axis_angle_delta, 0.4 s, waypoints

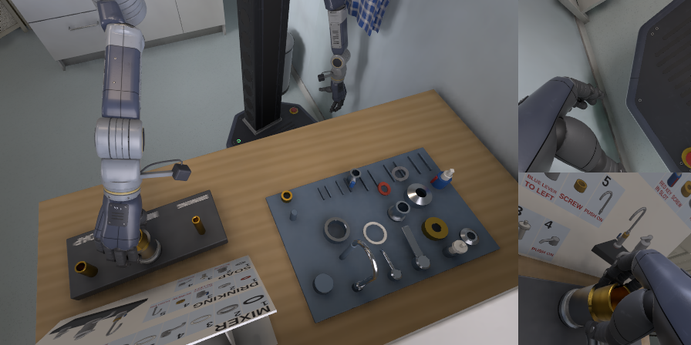R 451 -715 906, -11 -11 -99, 78 -62 -2, 46, tips 15 16 125, 21 77 125, 5 76 126, -12 69 122, -27 71 109. L 82 239 436, -49 0 -87, -87 0 49, 96, tips 15 12 123, 21 -106 124, 4 -106 125, -13 -107 122, -28 -104 102. Base. Camera 745 -612 1505, -42 28 -86, 57 82 0

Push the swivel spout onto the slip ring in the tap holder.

right position: 0.0 0.0 -1.0; rotation: -0.78 0.58 0.24 0.1; gripper: 3.1; thumb: 0.1 2.7 -0.6; index: -0.1 -1.7 -0.3; middle: 0.0 -1.1 -0.3; ring: 0.0 0.0 0.0; little: 0.0 0.0 0.0
left position: 0.0 0.0 0.0; rotation: -0.78 0.63 0.01 0.1
base: 0.0 0.0 0.0
